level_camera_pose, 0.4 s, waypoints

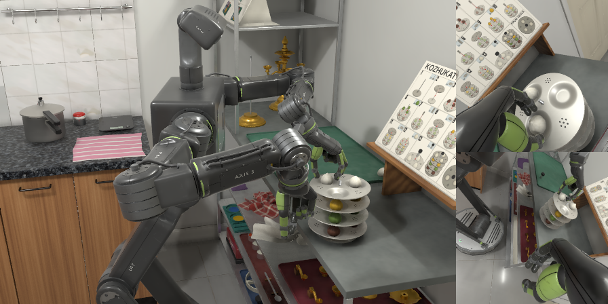R 121 578 975, -9 97 -21, 33 23 91, 18, tips 15 31 124, 23 63 126, 6 63 125, -10 40 66, -21 39 60. L 283 621 1361, 3 100 0, -99 3 13, 40, tips 15 -19 125, 24 -74 126, 7 -74 125, -10 -40 65, -21 -39 59. Base. Camera 800, 0 37 93, 100 1 0
R530644494491597479533523591018t500500500i500500500m500500500r500500500l500500500 L571655590503600500401503513040t500500500i500500500m500500500r500500500l500500500 B500500500

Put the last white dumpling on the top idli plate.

R530644494491597479533523591017t500501500 L571653590l500500501
